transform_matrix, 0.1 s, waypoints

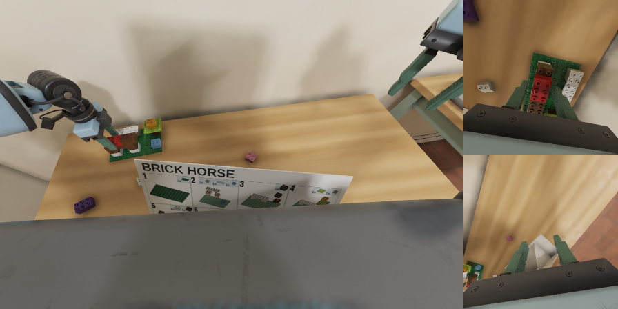R 400 -340 352, 0 0 -100, -65 -76 0, 51. L 527 390 84, 0 -1 -100, 98 19 0, 51. Base. Head -3 60. Camera 181 -3 550, 50 -3 -87, -5 -100 0
right matrix: 0.764 -0.646 0.004 0.400 -0.646 -0.764 0.002 -0.340 0.002 -0.004 -1.000 0.352; gripper: 0.051
left matrix: -0.193 0.981 0.004 0.527 0.981 0.194 -0.009 0.390 -0.010 0.002 -1.000 0.084; gripper: 0.051
base: 0.000 0.000 0.000
head: -0.052 1.052

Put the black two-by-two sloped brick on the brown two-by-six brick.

right matrix: 0.764 -0.646 0.004 0.400 -0.646 -0.764 0.002 -0.339 0.002 -0.004 -1.000 0.351
left matrix: -0.192 0.981 0.006 0.525 0.981 0.192 -0.001 0.389 -0.002 0.006 -1.000 0.105
base: 0.000 -0.001 -0.001
head: -0.047 1.047
